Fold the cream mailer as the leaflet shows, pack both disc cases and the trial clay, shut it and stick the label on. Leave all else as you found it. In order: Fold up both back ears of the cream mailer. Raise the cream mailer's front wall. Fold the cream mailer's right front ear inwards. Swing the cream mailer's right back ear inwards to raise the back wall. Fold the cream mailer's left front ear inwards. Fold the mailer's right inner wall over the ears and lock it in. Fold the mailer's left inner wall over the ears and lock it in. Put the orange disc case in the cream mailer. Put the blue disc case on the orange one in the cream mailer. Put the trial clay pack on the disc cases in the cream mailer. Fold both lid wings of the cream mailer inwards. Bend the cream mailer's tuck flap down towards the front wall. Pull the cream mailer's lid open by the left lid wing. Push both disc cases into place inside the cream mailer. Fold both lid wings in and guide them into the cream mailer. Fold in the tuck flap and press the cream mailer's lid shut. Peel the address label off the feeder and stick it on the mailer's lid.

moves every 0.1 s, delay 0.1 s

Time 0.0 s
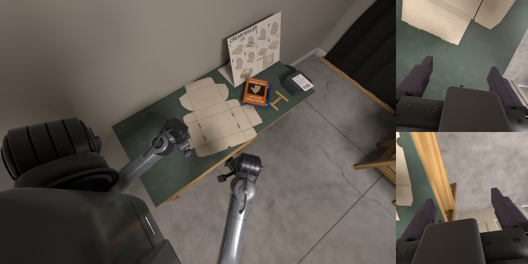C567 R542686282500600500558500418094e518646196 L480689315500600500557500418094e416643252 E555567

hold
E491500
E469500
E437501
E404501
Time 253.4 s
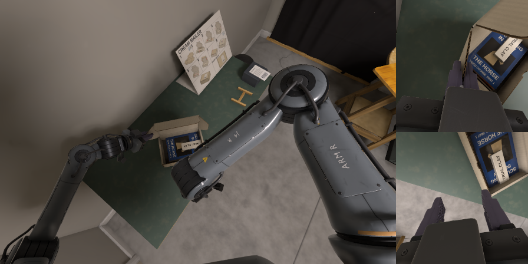C568 R493671269485596524506476597064e551572297 L444682317543574552575503434006e392632209 E492568

R499518523498514505460
R498523528497516505460
R497525532497517505460
R495526533497517506467e515516499
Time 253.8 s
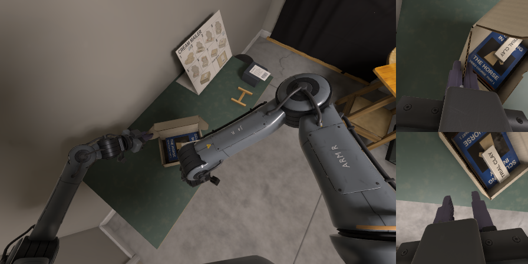C568 R492680280484596524528481594026e558578298 L444682317543574552575503434006e392633209 E492568

R495525532497518506500
R493522530497518505500
R492520526496518504500
R491517523496518504500
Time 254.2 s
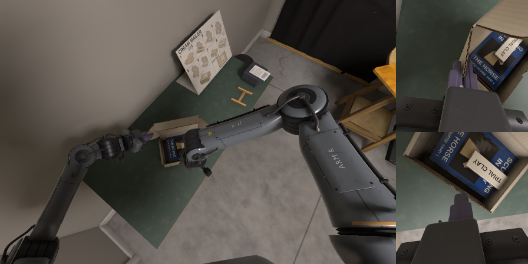C569 R485689293484596524556489582000e559585294 L441680316543574552574503433006e387631209 E492568

R490514520497518503500
R489512516497518503500
R488509513497518502500e486510496
R488507511497518501500e483507496
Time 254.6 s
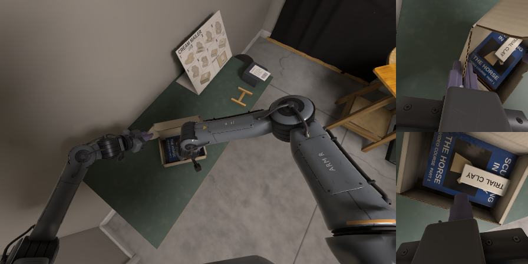C569 R481696302487597522579496561000e555593292 L441680316543574552574503433006e387631209 E492568

R486505509497518501500
R486504508497518501500
R484503508498518501500
R482503508498517500500
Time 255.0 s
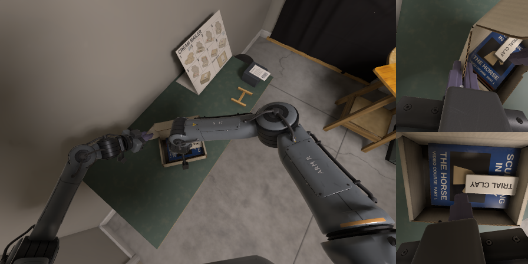C568 R478699306491597521591500542000e552597292 L444682317543574552575503434006e392633209 E492568

R483506510498514500500
R486512511499510500500
R492520508500506499500
R497526502
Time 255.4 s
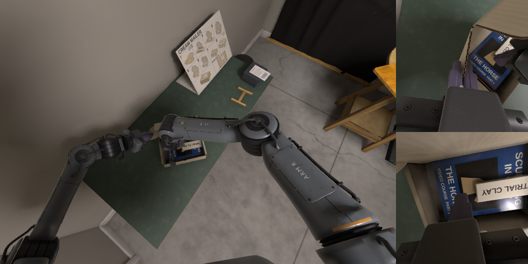C568 R472703311495598520597500523000e542601288 L444682317543574552575503434006e392633209 E492568

R499525500
R500521501e493508493
R500514501e495504495
R500508500
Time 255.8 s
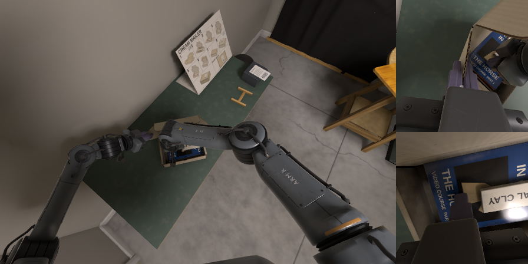C568 R471714311496598520597500523000e536607283 L444682316543574552575503434006e392632209 E492568

R500504500
hold
R499503499
R497503499
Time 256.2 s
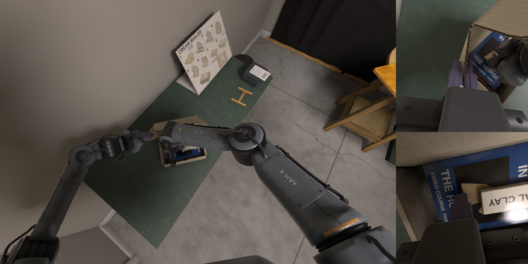C569 R468713310496598520598499521000e532606280 L441681316543574552575503433006e387631209 E492568

R495503498
R495503497
R497503497
R496503497
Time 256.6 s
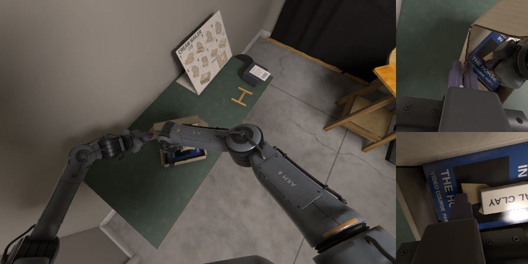C569 R466713310496598521598499521000e530606279 L441681316543574551575503433006e387631210 E492568

R495503496
R497504497
hold
R500502498
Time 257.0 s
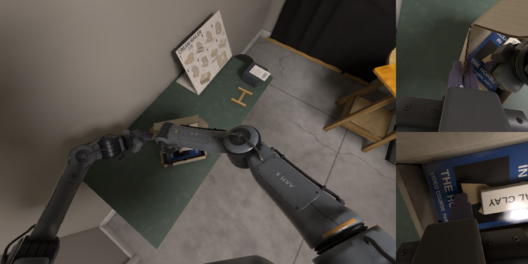C569 R464713309496598521598499521000e529606279 L441681316543574551575503433006e387631210 E492568

R500496498
R500488499
R500477501
R502469501500500500515
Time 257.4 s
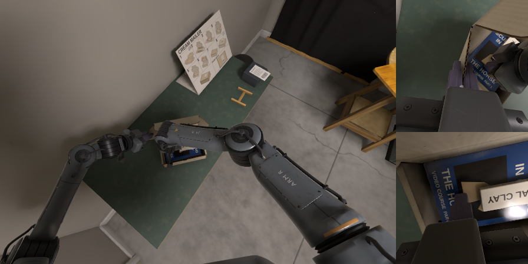C568 R468711309496598520597500523000e534607282 L444682317543574552575503434006e392633209 E492568

R510470501e518482516
R519476501
R530486502
R538493502
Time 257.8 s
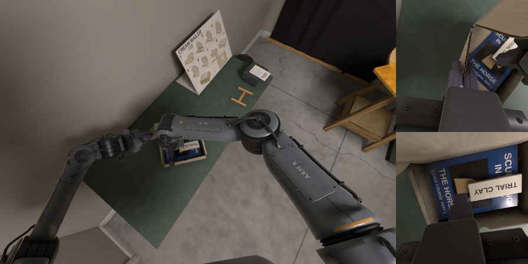C568 R476698310495598521597500523013e546599290 L444682317543574552575503434006e392633209 E492568

R543497503e544496510
R544499503e544494508
R545499503e543493506
R543498502e542493503
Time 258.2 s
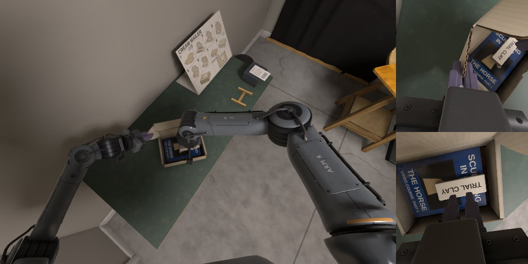C569 R492696310496598521598500521015e561596291 L441680316544574552574503433006e387631209 E492568

R537499502e536496500
R529500501e527496499
R515500501
R504500501
